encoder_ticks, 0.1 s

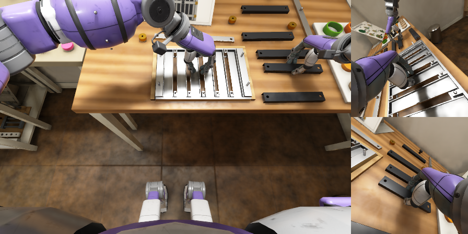R joints 120 83 -122 112 49 -39 54, 467 -380 20, 0 0 -100, 100 -5 0, 25, tips 15 27 124, 23 67 126, 6 67 125, -10 40 61. L joints 93 26 -86 95 86 -50 -22, 449 -70 28, -1 -3 -100, -7 100 -3, 13, tips 15 -34 124, 23 -62 125, 6 -62 125, -10 -40 65. Torso joints 456. Base. Head 0 69. Camera 131 0 436, 36 0 -93, 0 -100 0
3415,2990,657,3323,2600,1604,2665,25,15,27,124,23,67,126,6,67,125,-10,40,61,3108,2339,1069,3133,3025,1474,1802,13,15,-34,124,23,-62,125,6,-62,125,-10,-40,65,456,0,0,2048,2047,2831

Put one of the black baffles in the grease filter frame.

3428,2999,669,3333,2623,1586,2642,10,17,50,118,22,55,123,5,57,121,-10,41,59,3118,2341,1076,3143,3031,1463,1810,0,17,-54,117,22,-53,122,6,-53,121,-10,-41,62,456,0,0,2048,2047,2830
